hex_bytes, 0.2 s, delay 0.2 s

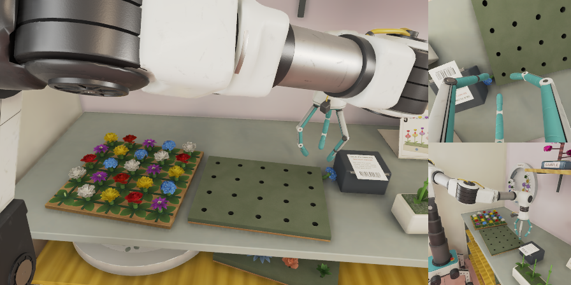R 297 509 794, 0 100 -1, -57 0 82, 57, tips 0 -35 200, 31 18 200, -30 17 199. Base. Camera 604, 0 52 86, 100 -1 0

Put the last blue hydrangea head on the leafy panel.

7EC7F78287F57FB878ABA800800800800800800800800800800800800
